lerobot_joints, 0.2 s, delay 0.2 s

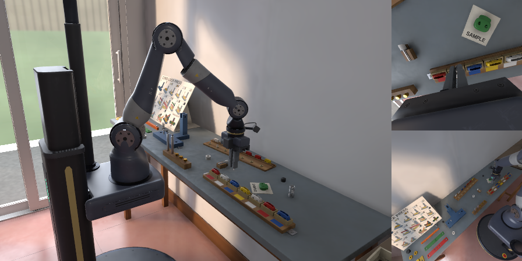R joints 31 29 100 0 51 -33, 396 -204 83, 0 0 -100, 3 -100 0, 6. Torso joints 413. Base. Camera -295 -988 570, 52 79 -32, 84 -55 2
{"j1.pos": 31.4, "j2.pos": 28.9, "j3.pos": 99.9, "j4.pos": 0.4, "j5.pos": 51.1, "j6.pos": -33.3, "grip.pos": 6, "t1.pos": 412.7, "forward.pos": 0.0, "left.pos": 0.0, "turn_left.pos": 0.0}

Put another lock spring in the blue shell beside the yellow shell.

{"j1.pos": 39.5, "j2.pos": 29.8, "j3.pos": 100.0, "j4.pos": -0.2, "j5.pos": 49.9, "j6.pos": -39.8, "grip.pos": 6, "t1.pos": 412.8, "forward.pos": 0.0, "left.pos": -0.1, "turn_left.pos": 0.0}
